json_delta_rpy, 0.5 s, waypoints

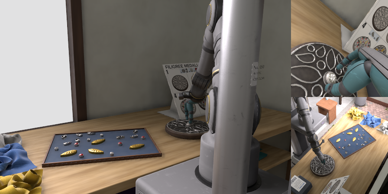R 469 -274 55, 2 0 -100, 88 -48 2, 25, tips 13 12 104, 13 63 105, 5 37 58. Base. Camera -282 471 373, 80 -56 -21, -57 -82 0

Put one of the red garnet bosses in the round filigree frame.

{"arm": {"position": {"x": 19.6, "y": 211.4, "z": 0.3}, "rotation": {"roll": -0.5, "pitch": 0.2, "yaw": 26.3}, "grip": 0.28, "thumb": {"thumb_x": 0.0, "thumb_y": 2.6, "thumb_z": 0.0}, "index": {"index_x": 0.0, "index_y": 0.2, "index_z": 0.0}, "middle": {"middle_x": 0.0, "middle_y": -0.1, "middle_z": 4.1}}, "base": {"forward": 0.2, "left": -0.1, "turn_left": 0.0}}
